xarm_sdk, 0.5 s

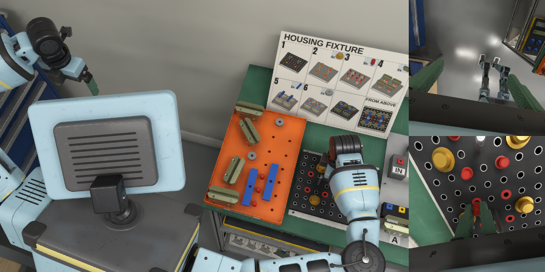R 507 -459 57, 0 0 -100, -100 2 0, 12. L 414 293 361, 0 0 -100, 0 -100 0, 110. Base. Camera -37 -343 1294, 40 22 -89, 35 -93 -8
right.set_servo_cartesian([507.5, -458.6, 57.3, -179.8, -0.2, -91.0])
right.set_gripper_position(96)
left.set_servo_cartesian([413.6, 292.7, 361.4, 180.0, 0.0, 0.1])
left.set_gripper_position(850)
base.move(0.0, 0.0, 0.0)

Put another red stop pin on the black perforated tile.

right.set_servo_cartesian([507.6, -458.5, 49.6, -179.8, -0.2, -91.0])
right.set_gripper_position(0)
left.set_servo_cartesian([413.5, 292.7, 361.4, 180.0, 0.0, 0.1])
base.move(0.0, 0.2, 0.0)
